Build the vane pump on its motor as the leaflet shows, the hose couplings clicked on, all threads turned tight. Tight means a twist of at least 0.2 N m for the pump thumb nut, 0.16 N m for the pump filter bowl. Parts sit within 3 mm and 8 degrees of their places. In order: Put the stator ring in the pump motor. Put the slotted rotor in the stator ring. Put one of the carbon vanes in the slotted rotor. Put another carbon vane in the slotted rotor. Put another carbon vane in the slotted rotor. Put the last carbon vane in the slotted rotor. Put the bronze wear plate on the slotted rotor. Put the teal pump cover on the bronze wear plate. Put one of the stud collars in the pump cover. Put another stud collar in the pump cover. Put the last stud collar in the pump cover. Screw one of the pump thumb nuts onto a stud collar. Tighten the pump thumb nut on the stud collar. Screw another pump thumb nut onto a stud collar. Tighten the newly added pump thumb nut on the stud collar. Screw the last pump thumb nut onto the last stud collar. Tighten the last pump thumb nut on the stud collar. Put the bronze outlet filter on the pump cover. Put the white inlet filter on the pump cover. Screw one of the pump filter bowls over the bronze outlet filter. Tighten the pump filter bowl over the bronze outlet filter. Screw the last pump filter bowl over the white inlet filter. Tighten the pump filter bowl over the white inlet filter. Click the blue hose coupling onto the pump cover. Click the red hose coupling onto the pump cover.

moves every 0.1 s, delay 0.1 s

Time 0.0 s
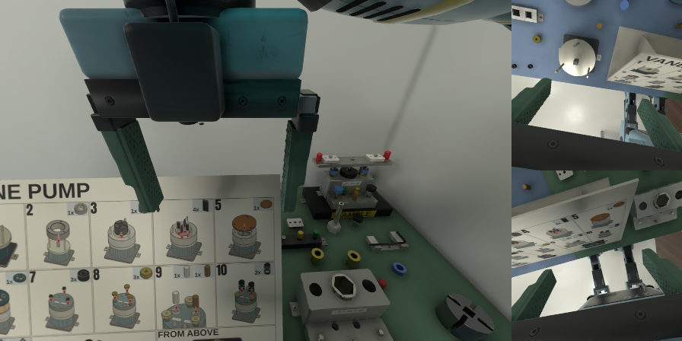C532 R490528281500600500600500500110e563499278 L387522284500600500600500499110e377487211 E500531

hold
R500498500 L500498500
R500494500e498501503 L500495499e496499501
R500489499e497499505 L500489499e493496502
R500485499e497494504 L500485500e494491502
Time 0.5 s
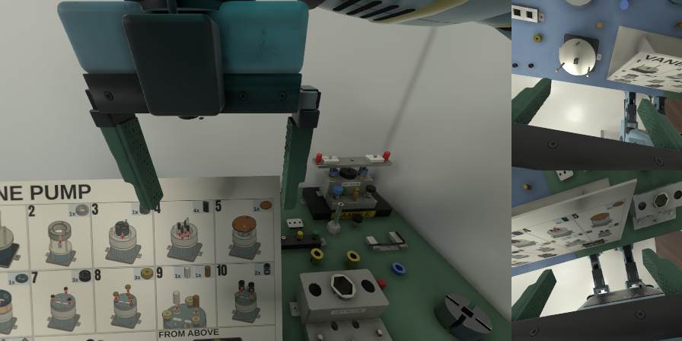C532 R490528281500600501600500499110e562501280 L387521284500600500600500499110e376488212 E500531

R500481500e496490502 L500481500e496486501
R500477500501500500500e495486501 L500476499501500500500e498483501
R500474499e495484499 L500473499e499482501
R500477500e496484499 L500476500e499482502
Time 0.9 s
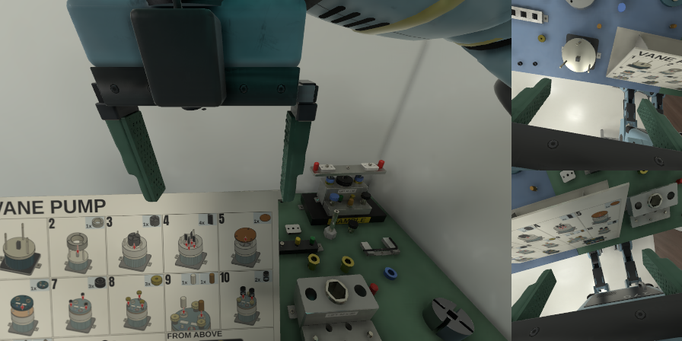C532 R490526283500600501600500500110e560504282 L387519286500600501600500499110e375490214 E500531

R500479500e498484499 L500480500e499482501
R500480500e498483499 L500480500e499481500
R500479499e498482498 L500479500e500480500
R500478499e498482498 L500478499e500480500
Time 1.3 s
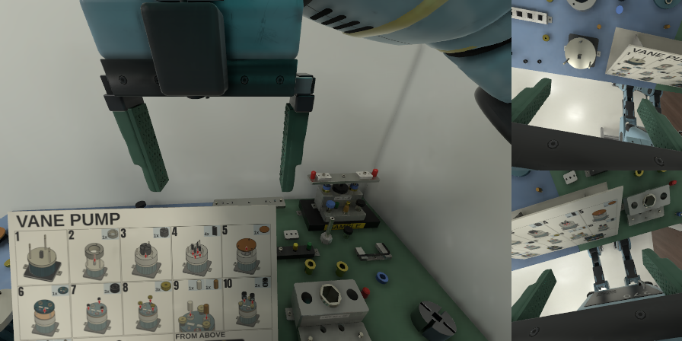C532 R490526286500600501600500500110e559505284 L387519289500600501600500499110e374491217 E500531

R500480500e498482498 L500480499e500480499
R500479500e499481497 L500479500e500479499
R500480500501500500500e499481497 L500479500e500479499
R500479499e499481496 L500479499501500500500e500479498
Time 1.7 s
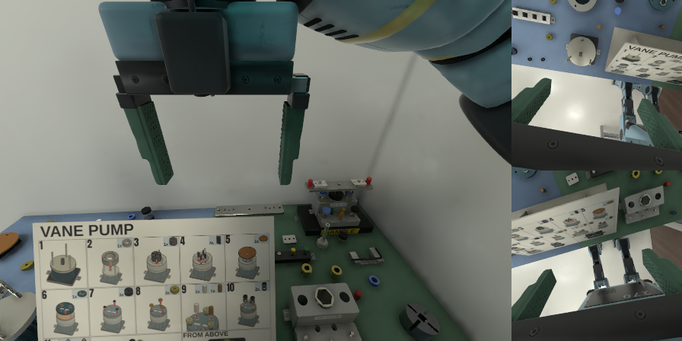C532 R490527289500600502600500499110e559507287 L387520292500600501600500499110e375491221 E500531

R500480499e499481496 L500480499e500479498
R500479499e499481495 L500479499e500478498
R500479499e499480495 L500479500e500477498
R500478500e499479493 L500478500e501476498
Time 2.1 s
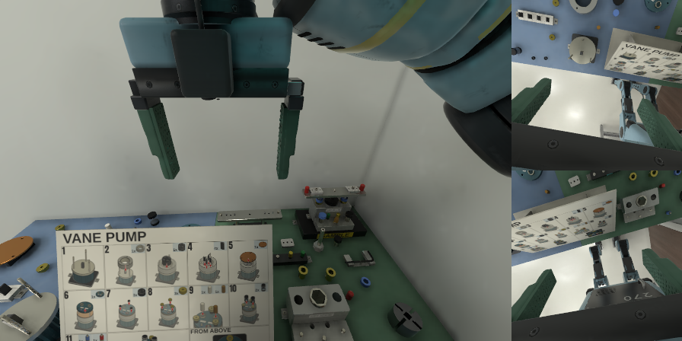C532 R490528294500600502600500500110e558509290 L387521297500600502600500499110e375492225 E500531

R500479500e499480493 L500480500e501476497
R500480499e499481492 L501480499e502476497
R500481500e499481491 L501481500e502476497
R500481501e499482489 L500481501e503476498
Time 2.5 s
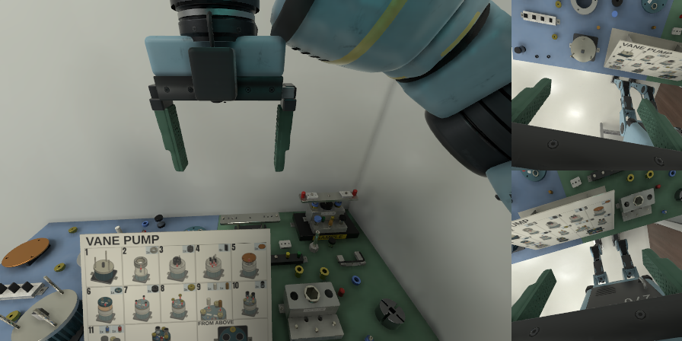C532 R490530302500600502600500500110e558512294 L387523305500600502600500499110e376493232 E500531

R500483501e499482487 L500483502e504477498
R500489502e499484486 L500488502e504480500
R500495503499500500500e499490488 L500494503499500500500e503486502
R500499504498500500500 L500499504499500500500
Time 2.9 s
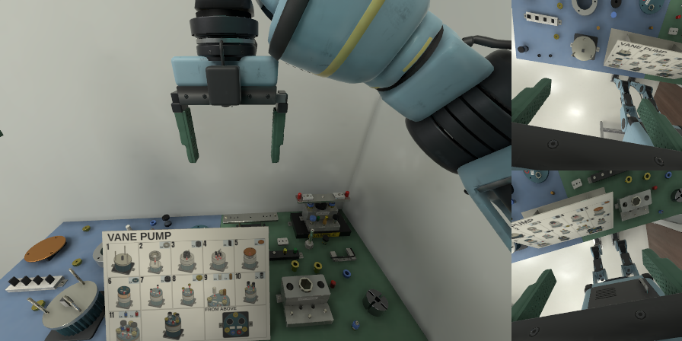C532 R490533314500600502600500500110e558514299 L387527317500600501600500499110e377493243 E500531

R500503504 L500504504499500500500
L500502502499500500500
hold
hold
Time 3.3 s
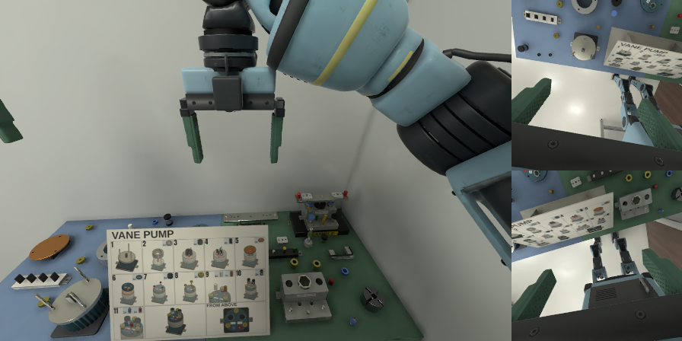C532 R490535315500600500600500500110e557515300 L387528318500600499600500499110e378494245 E500531

R503499497
R516506498e521496498
R531513498e540492495
R543517496e552491491 L501499500
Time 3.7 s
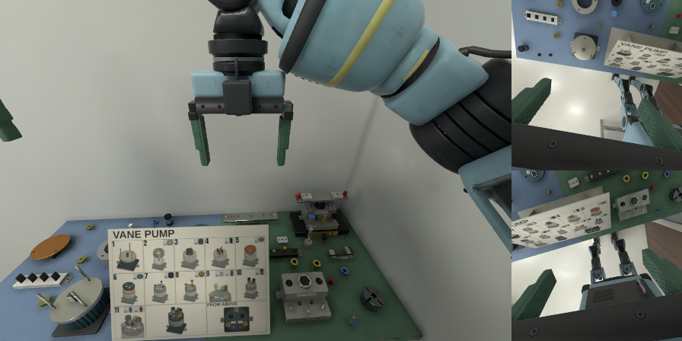C532 R497538315500600501600500500110e567514299 L387528318500600500600500499110e378493245 E500531

R548520494e556491486
R549520494e555495483
R548520494e551506486
R548521495e548515488
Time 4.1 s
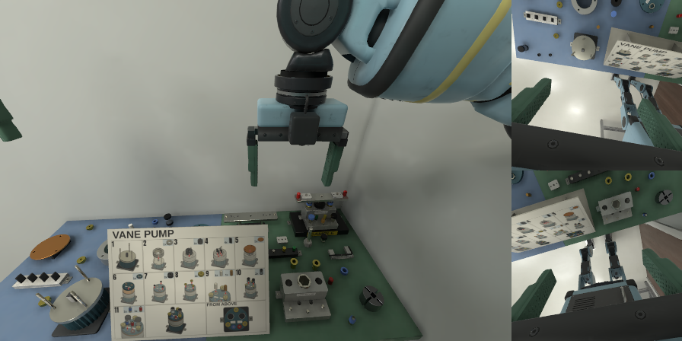C532 R515546313500600501600500500110e585512295 L387528318500600500600500499110e378494245 E500531

R548522496e546519487
R549520495e544519482
R549521494e543520479
R503501500 L505497499
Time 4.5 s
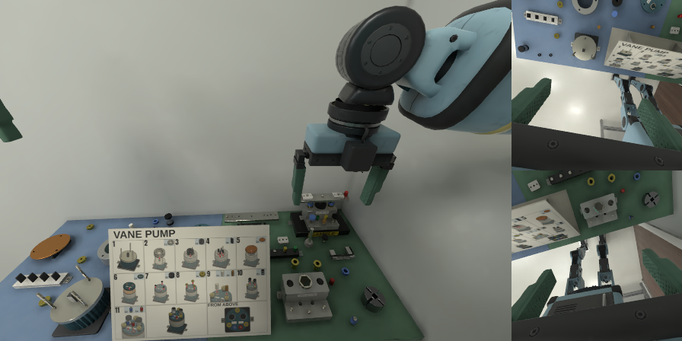C532 R531553311500600501600500500110e603518289 L387529318500600499600500499110e379494246 E500531

hold
R502501500 L501499500
hold
R502500500500500500500
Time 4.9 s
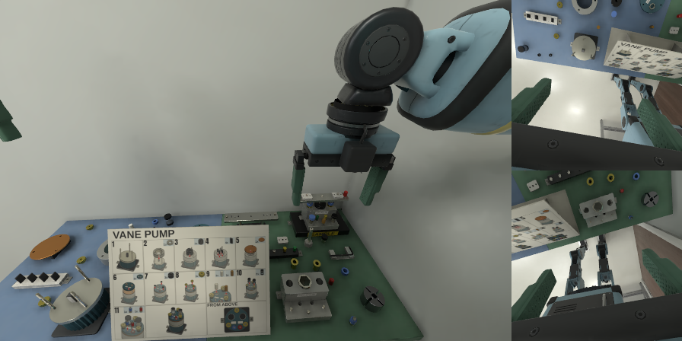C532 R531553311500600500600500500110e603518289 L388528318500600500600500499110e379493245 E500531

R499499501
R488497501
R476495502
R469494501
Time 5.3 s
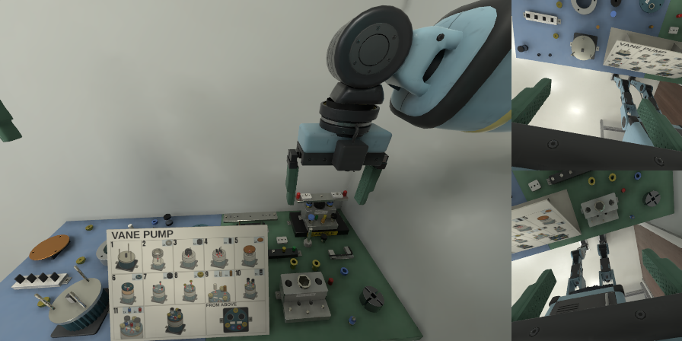C532 R525552311500600500600500500110e597517291 L388528318500600500600500499110e377493245 E500531

R471494501
R483496501
R496499500
hold
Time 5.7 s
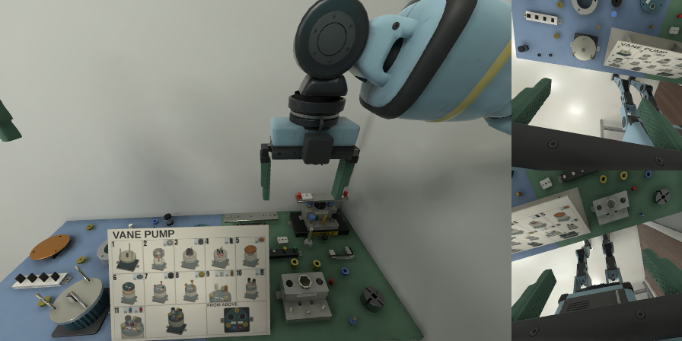C532 R517551312501600500600499500110e591515294 L388528318500600500600500499110e378493245 E500531

hold
E500503
E500519
E500541
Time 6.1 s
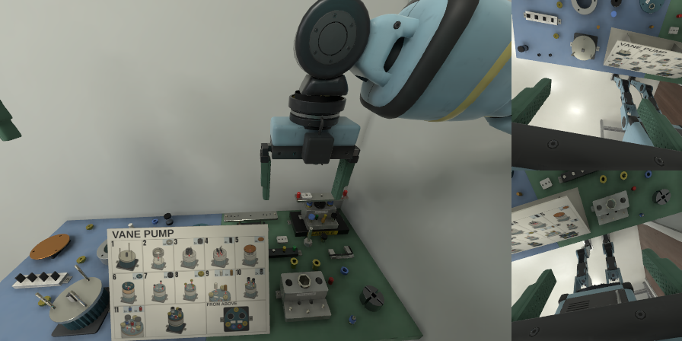C533 R518551312500600500600500500110e591514294 L388527318500600500600500499110e378493245 E500533

E500557
E500553
hold
hold
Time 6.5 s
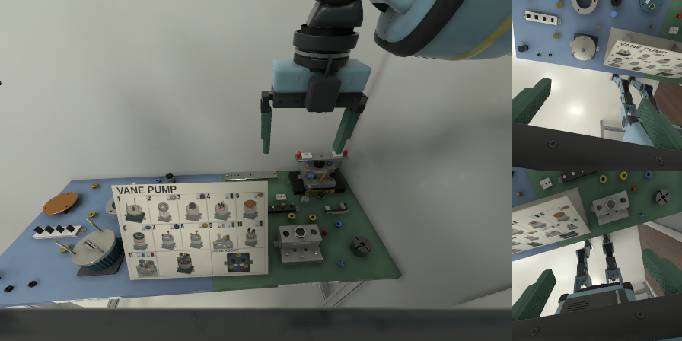C545 R518546313500600500600500500110e591510296 L388523320500600500600500499110e378488247 E500545

hold
hold
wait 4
L499499500501501500500
L499499501502501500500
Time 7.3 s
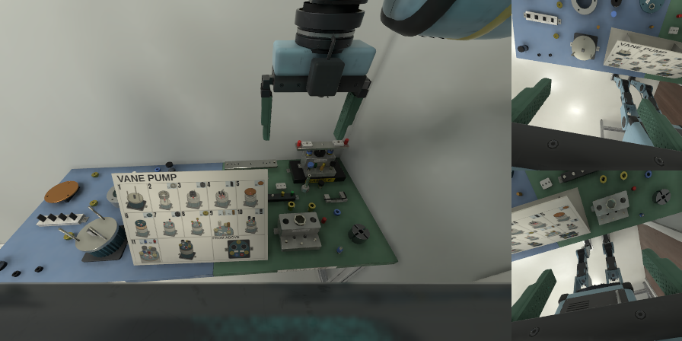C546 R518546314500600500600500500110e591509296 L388522320500600500600500499110e378488247 E500546

L498499501503502500500
L496498502505503499500
L495497503507504499500e495502491
L495497503508505499500e495502489
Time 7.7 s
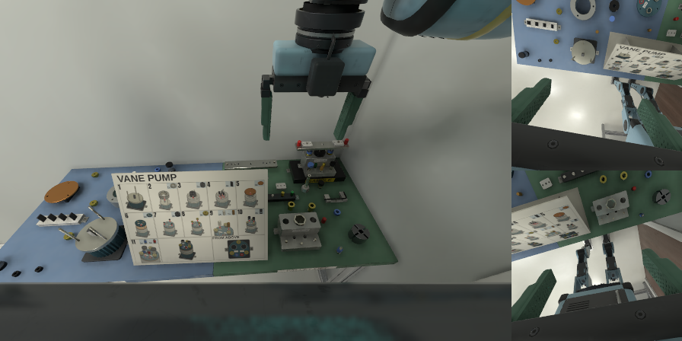C546 R518546314500600500600500500110e591509296 L386522321501600506600499495110e376489244 E500546

L494496504509506500500e494504488
L493495505511507500500e491507488
L493493506513508500500e490509485
L493491506514509500500e490509484
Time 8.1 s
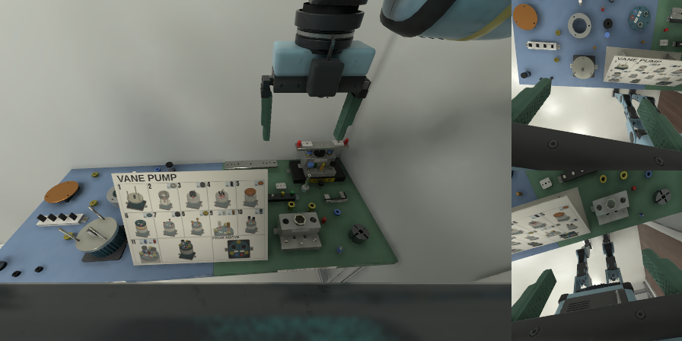C546 R518546314500600500600500500110e590510296 L384520323503598519599500487110e373491241 E500546

L493491507515509500500e489512484
L494487507518510501500e488512482
L494488508519511502500e487515483
L495484508521512503500e487517483
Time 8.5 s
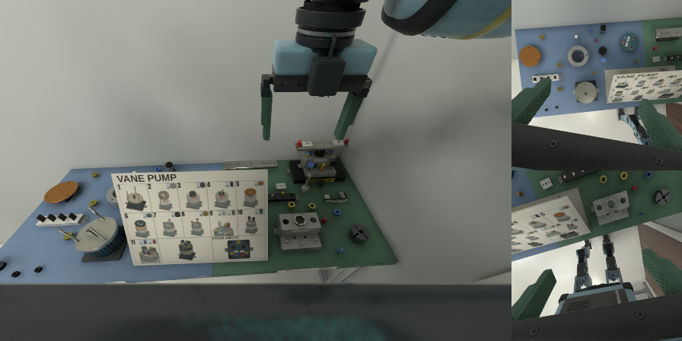C546 R518545313500600500600500500110e591509296 L381516326507591541596505473110e368495233 E500546

L496482509522513504500e487520485
L498478509523513505500e487521486
L501474508525513507500e487523487
L503471506527514508500e487525488
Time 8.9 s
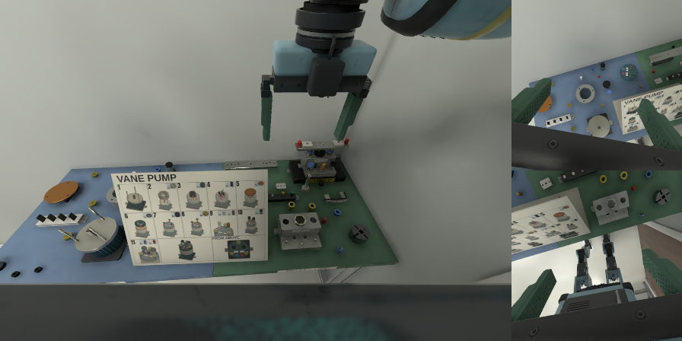C546 R518545313500600501600500500110e591509296 L380506330513570570587525458110e361506225 E500546

L504468506529514510500e487527491
L504462507532512514500e489525494
L503462510532508518500e492520497
L501465511530504521500e495515499
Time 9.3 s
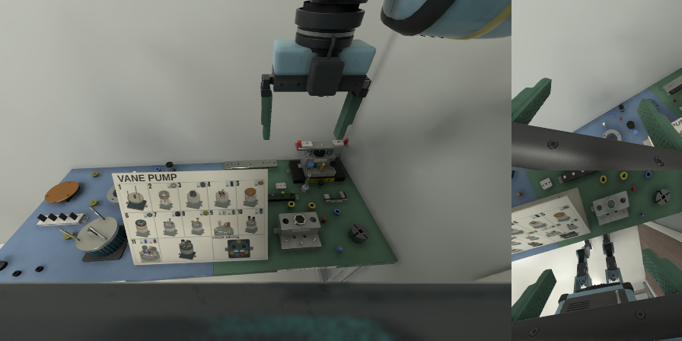C546 R518546314500600500600500500110e591510296 L382491334519536591571559462110e357517223 E500546

L500465510529502523500e497509499
L500467509528501525500e498506500
L501468505529499527500e498505499
L501473502528498529500e497509499
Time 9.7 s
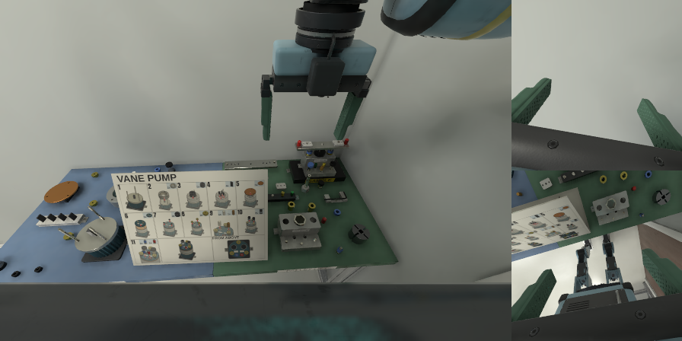C546 R518545314500600501600500500110e591509296 L382476338516499599542591494110e356520222 E500546

L501476496528498531500e497511498
L499483493527497530500e496515499
L501488490526497529500e495519501
L506494489524497529500e494523504
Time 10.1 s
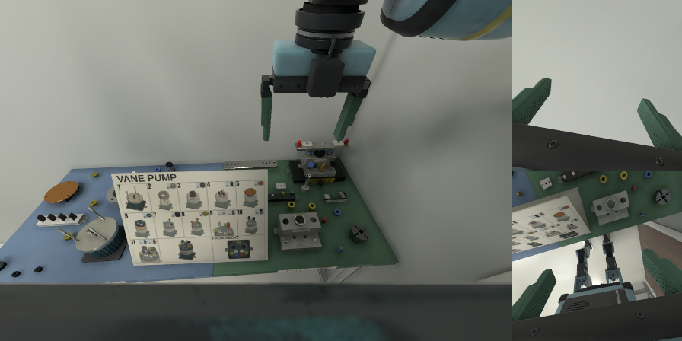C546 R518546313500600500600500500110e591509296 L383467336520470593503595530110e354524221 E500546

L514500490524498529500
L523504489524499530500
L531510489523500531500e497517510
L537514488523501531500e497518511
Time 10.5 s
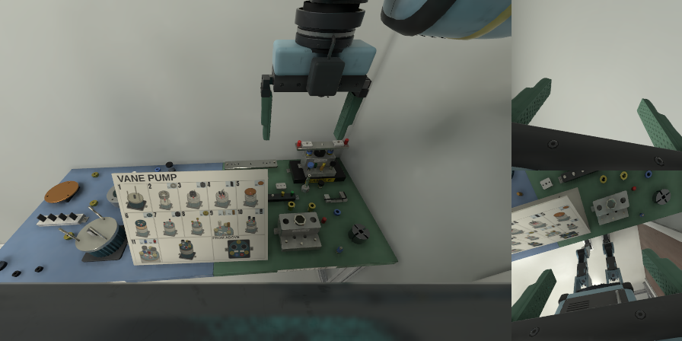C546 R518546314500600500600500500110e591509296 L391467331539448576460564565110e352535225 E500546

L543520488523503532500e498515515
L547525487522505533500e498513516
L549532486522506533500e498510516
L551536484523507533500e500507515
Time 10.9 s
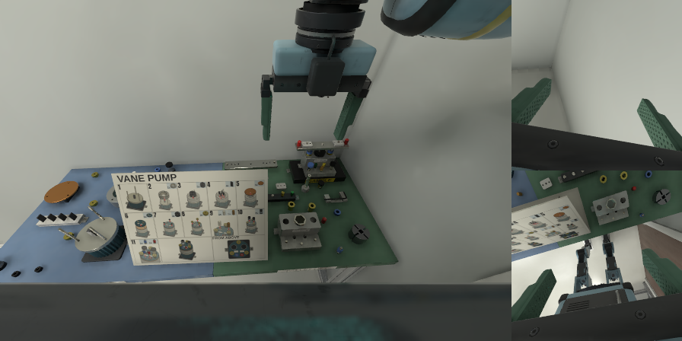C546 R518545314500600500600500500110e591509296 L408475325565449557445520581110e351540229 E500546

L550543485522508532500
L547547484522510532500
L543551484521511533500e501504520
L538554484521512533500e501498518
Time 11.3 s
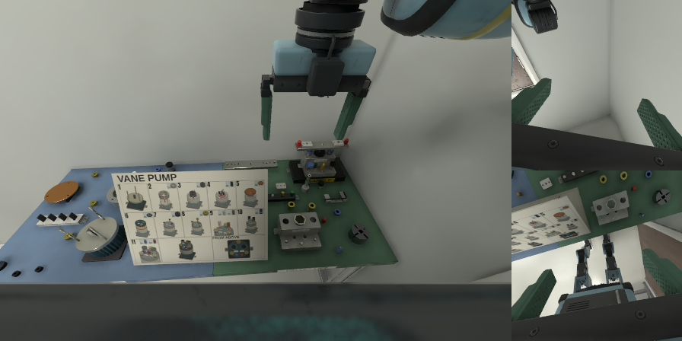C546 R518546314500600500600500500110e591509296 L432496317593476529463459583110e352543239 E500546

L532555484520513532500e502495516
L527561484520514534500e503494517
L517559487519514532500e503493515
L509556490517514531500e503492514
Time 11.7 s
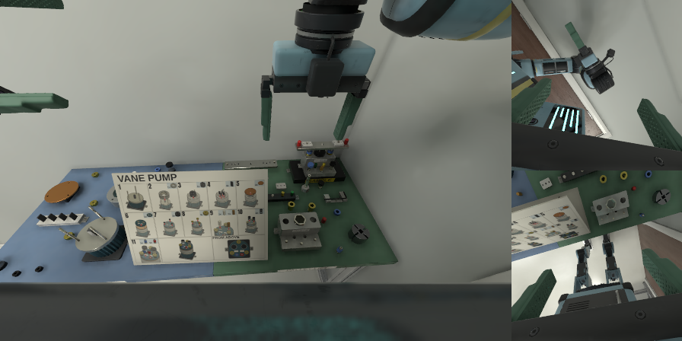C546 R518546314500600500600500500110e591509296 L445521310598517508507427568110e353541245 E500546

L502553492515514530500e504492515
L495549494513514529500e504490513
L489545495512513528500e504488510
L484541497511512527500e504488508
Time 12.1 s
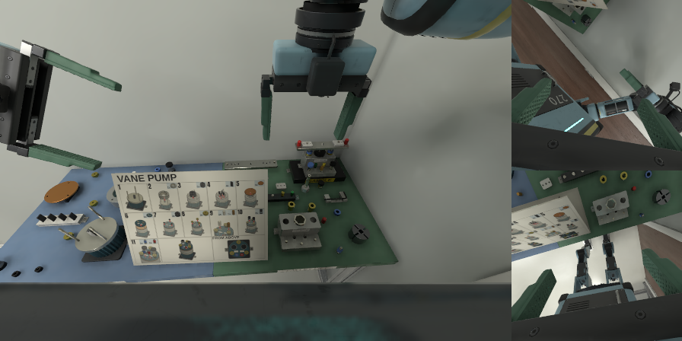C546 R518545314500600501600500500110e591509296 L444543307582557497553427543110e355537250 E500546

L481536499510512526500e504488508
L478530500508511525500e504487507
L476526501507510524500e504489507
L475520502506509522500e503491505
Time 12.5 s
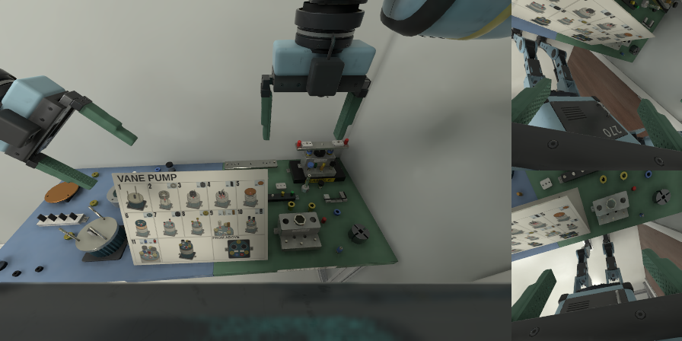C546 R518546314500600500600500500110e591510296 L436557307557582495580446524110e356533253 E500546

L475516502505508520500e503491504
L475513502504507519500e503491503
L476510502503506517500e503490502
L479506502502505515500e503489501
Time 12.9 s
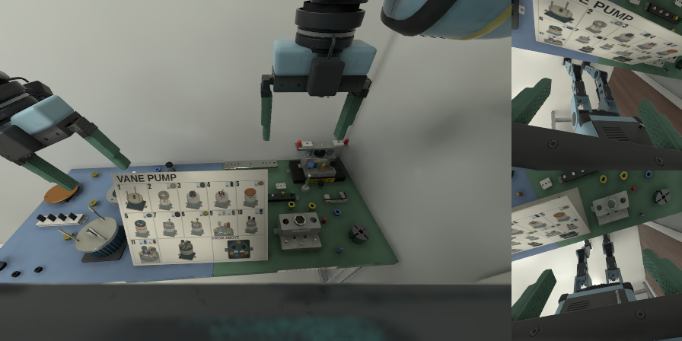C546 R518545314500600501600500500110e591509296 L424565308525597497597475508110e357528254 E500546

L481505502502504513500e503492502
L484502502502504511500e502494501
L486503501501503509500e503496503
L489500501501502507500e501496500
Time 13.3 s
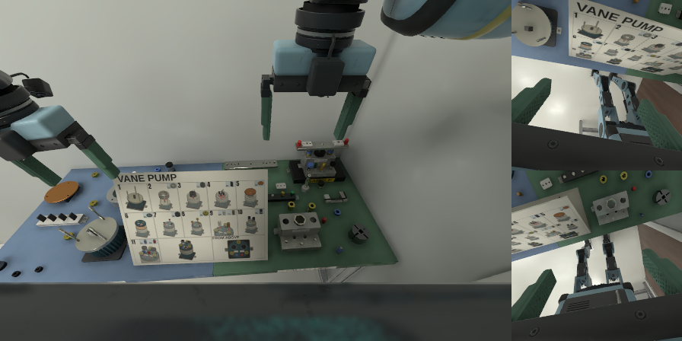C546 R518546314500600500600500500110e591509296 L416567309507600499600493501110e358525255 E500546

L492500501501501505500
L496501501500501503500
hold
L499500500
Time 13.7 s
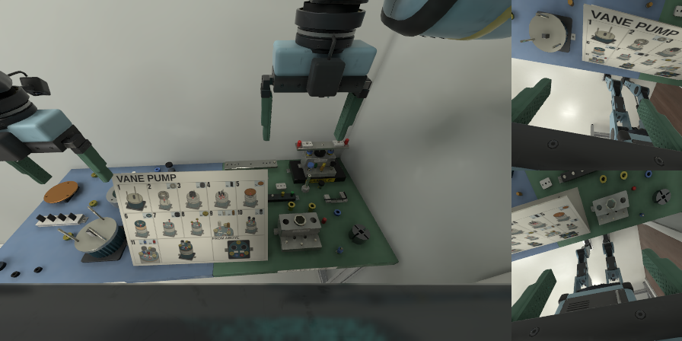C546 R518545313500600501600500500110e591509296 L413566309500600500600500499110e358524254 E500546

hold
hold
hold
B500501500
B501504501
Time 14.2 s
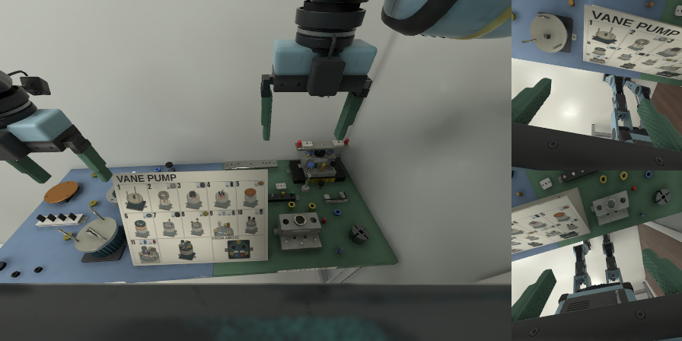C546 R518545313500600500600500500110e591509296 L412566309500600500600500499110e358525254 E500546

B501507501
B502510501
B502513500
L500500500 B503516501
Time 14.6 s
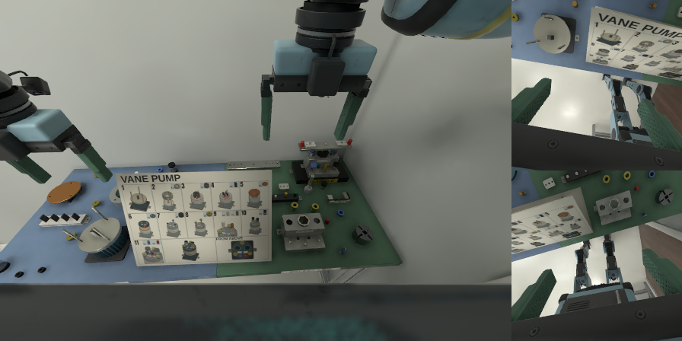C546 R518545313500600500600500500110e590509296 L412566309500600500600500499110e358525254 E500546

B503519501
B503522502
B504524502
B505527502
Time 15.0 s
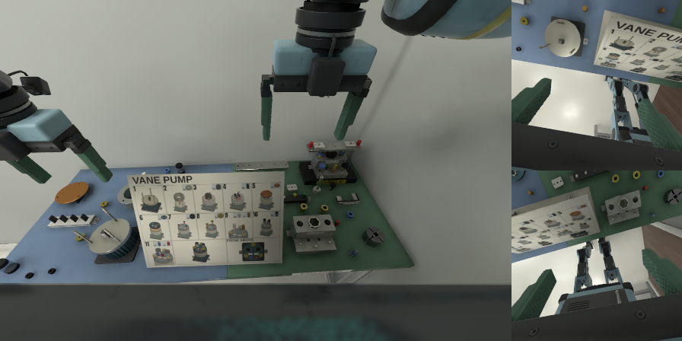C546 R518545313500600500600500500110e590509296 L413566309500600500600500499110e358525255 E500546

B505529501
B505531502
B505532502
B505534502
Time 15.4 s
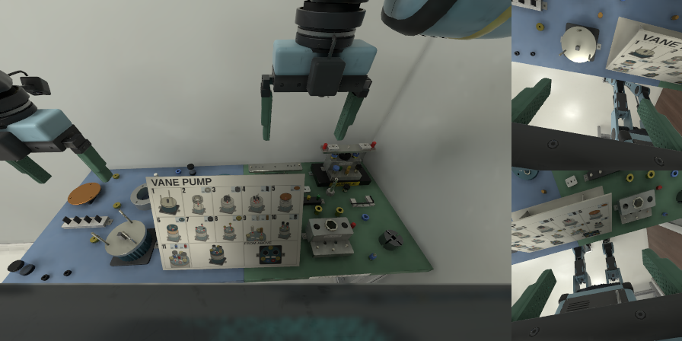C546 R518545313500600500600500500110e591509296 L413566309500600500600500499110e358524254 E500546

B506536502
B506537503
B506538503
B506538503
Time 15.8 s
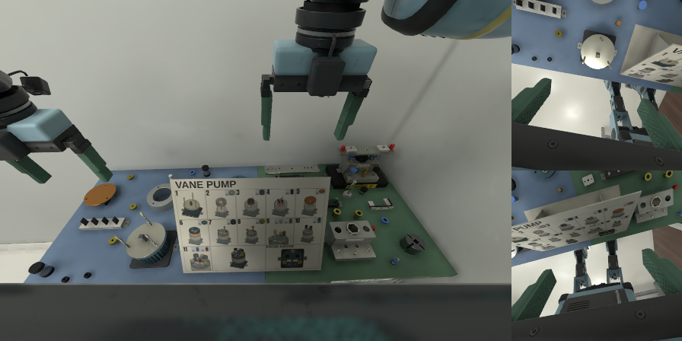C546 R518545313500600500600500500110e591509296 L413566309500600500600500499110e358524254 E500546

B506539502
B506539502
B507539503
B507538503
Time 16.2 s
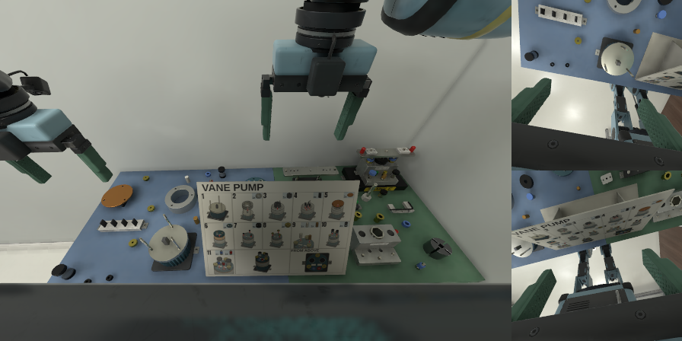C546 R518545313500600501600500500110e591509296 L413566309500600500600500499110e358525255 E500546

B506538503
B506537502
B506536502
B505535502
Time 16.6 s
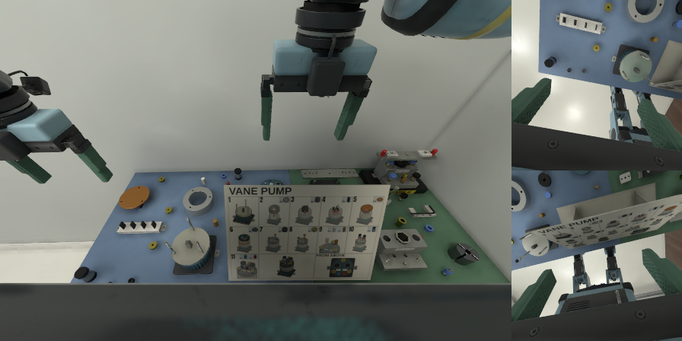C546 R518545313500600501600500500110e591509296 L413566309500600500600500499110e358525255 E500546

B505533502
B505531502
B505529502
B505527502
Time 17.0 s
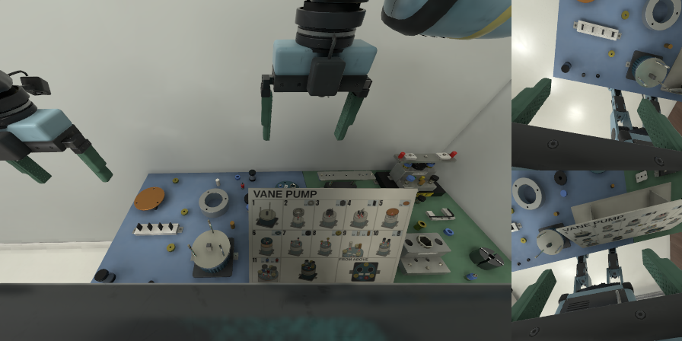C546 R518545313500600500600500500110e591509296 L413566309500600500600500499110e359525254 E500546

B504525502
B503522502
B503519501
B503517501
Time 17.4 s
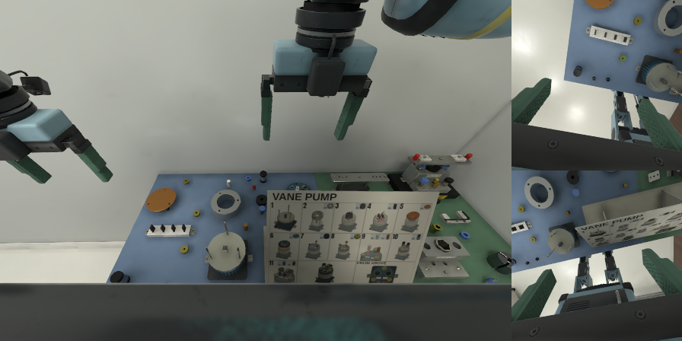C546 R518545313500600500600500500110e591509296 L413566309500600500600500499110e359525255 E500546

B502514501
B502511501
B502508500
B501505500
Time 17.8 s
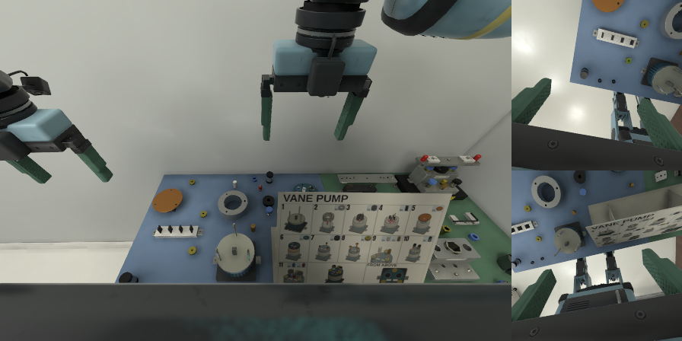C546 R518545313500600500600500500110e591509296 L413566309500600500600500499110e359525255 E500546

hold
hold
R503501499 L503500499
R513506499 L515503496
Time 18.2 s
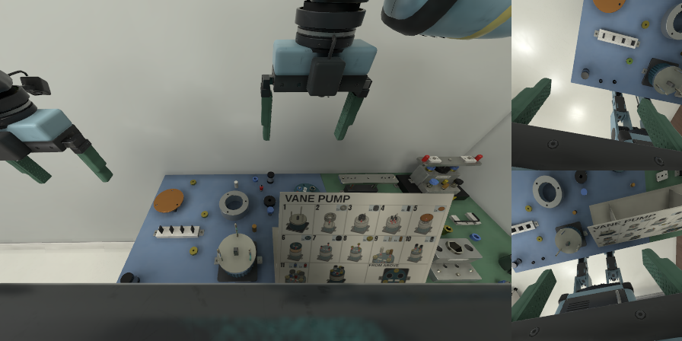C546 R518545313500600501600500500110e591509296 L413566309500600500600500499110e358524255 E500546

R525512499 L530507492
R537517498 L543509490
R543519497 L549510488e517481524
R545520497 L551511487e521477526
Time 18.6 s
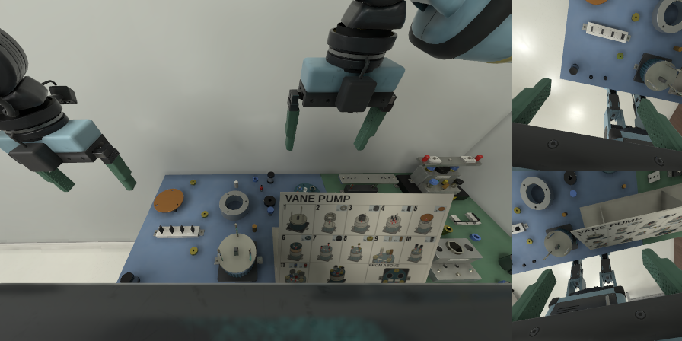C546 R532552312500600501600500500110e605516291 L429570304500600500600500499110e364519263 E500546

R544520497 L550513487e527478530
R543520497 L550514487e532480533
R544520497 L550514487e535481533
R545522497499499500500 L549516487e540484534
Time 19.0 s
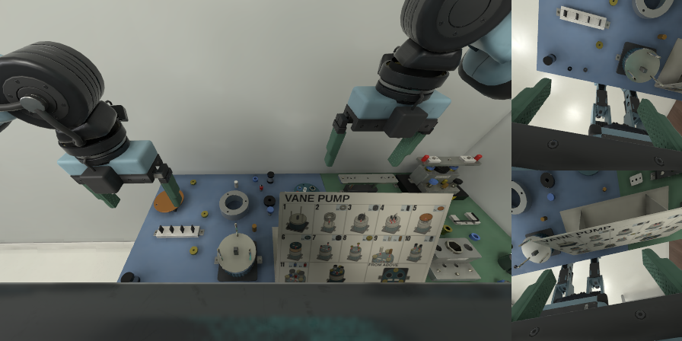C546 R552561311500600501600500500110e621525281 L451577298500600500600500499110e378509277 E500546

R544520497 L549517487e543488534
R544519497 L548519488500500500500e547490533
R543519497 L546523488e551493531
R538518497 L542530490
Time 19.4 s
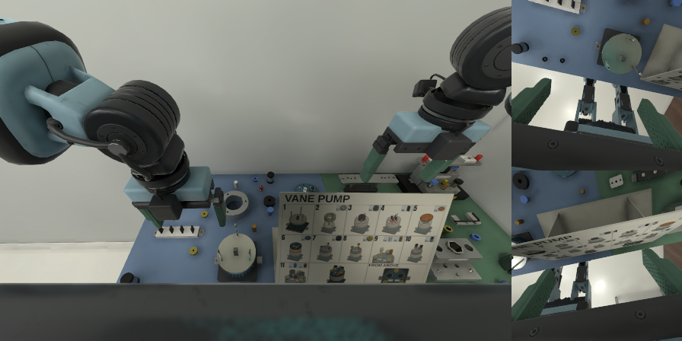C546 R571570309500600500600500501110e633533266 L472585292499600500600501499110e399504291 E500546

R530514498 L536535492
R517508499 L523537495
L510534498
L503521500e510508507
